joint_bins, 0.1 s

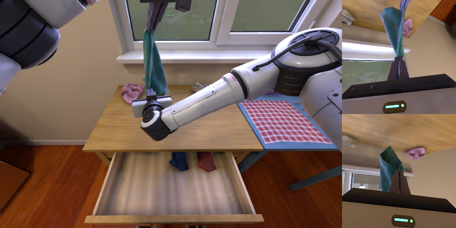R joints 104 0 -119 102 -161 77 -61, 587 91 989, 94 21 -26, -22 98 0, 3. L joints 113 -3 -76 57 50 -108 75, 639 65 1219, 66 38 -64, -50 87 0, 4. Torso joints 319. Base. Head 0 45. Camera 151 0 1290, 71 0 -71, 0 -100 0

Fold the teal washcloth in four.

129 130 128 132 129 128 127 0 128 128 128 127 128 128 127 0 128 128 128 128 128 128
